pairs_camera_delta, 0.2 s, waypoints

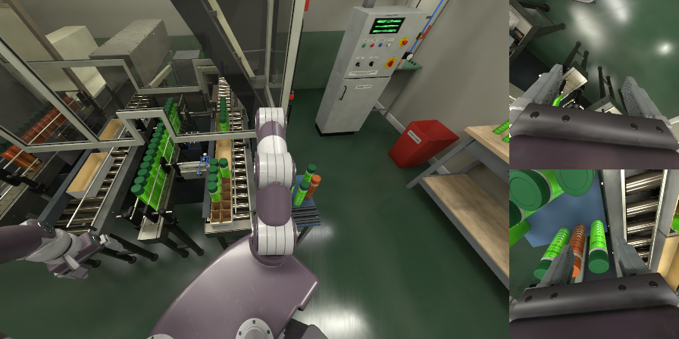R 50 -12 969, 2 53 85, -100 6 -1, 66. L -483 285 537, 0 62 79, -71 56 -43, 94. Base. Head -45 52. Camera 1041, 0 -61 -79

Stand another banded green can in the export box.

R: position x=+24 y=-13 z=+12 rotation rx=+2.4 ry=+6.3 rz=+6.5 | L: position x=+0 y=+0 z=+0 rotation rx=+0.1 ry=+0.0 rz=+0.0 | base forward=+0 left=+0 turn_left=+0.0
